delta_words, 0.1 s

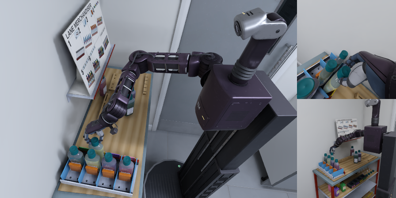R -150 738 408, 2 98 -20, -100 0 -6, 27, tips 12 17 104, 20 57 105, 5 58 106, -9 36 47, -18 35 43. Base. Camera 954, 9 73 68, 99 -12 0

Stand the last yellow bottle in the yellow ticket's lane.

R left 1 down 3 near 3 ccw 1 close 15t501516496i499493498m501492497r500500500l501499500 B500500500
